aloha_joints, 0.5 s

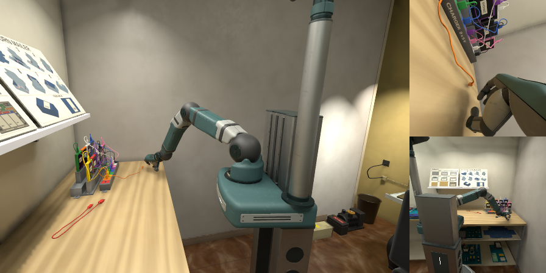R joints 52 65 78 -29 -34, 523 -603 23, 5 -61 -79, 86 -37 35, 10, tips 18 29 106, 18 65 108, 7 44 73. Torso joints 650. Base. Camera 251 696 501, -6 -98 -20, -100 6 3
[0.908, 1.142, 1.369, -0.506, -0.598, 0.11, 0.018, 0.029, 0.106, 0.018, 0.065, 0.108, 0.007, 0.044, 0.073, 0.650, 0.000, 0.000, 0.000]

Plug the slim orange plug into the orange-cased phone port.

[0.926, 1.091, 1.244, -0.026, -0.340, 0.13, 0.017, 0.028, 0.107, 0.017, 0.066, 0.108, 0.007, 0.044, 0.074, 0.650, 0.000, 0.000, 0.000]
